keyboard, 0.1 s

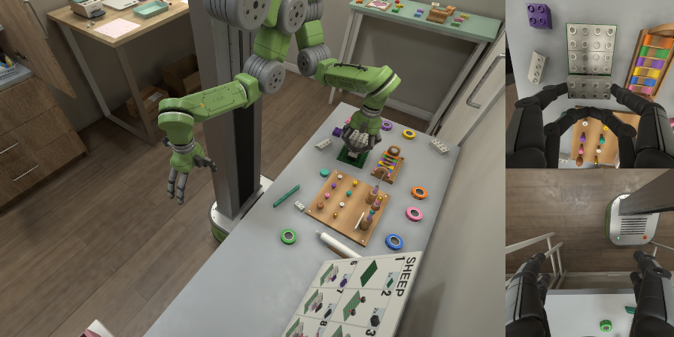R -181 684 529, 0 100 0, 58 0 81, 126, tips 18 -74 147, 18 74 147, -18 74 147, -18 -74 147. L 354 704 693, -1 100 0, 87 1 -49, 56, tips 18 35 146, 18 -37 146, -18 -5 139, -18 5 139. Base. Camera 786, 0 76 65, 100 0 0

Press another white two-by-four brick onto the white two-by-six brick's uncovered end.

L> d1 f3 w1 x14
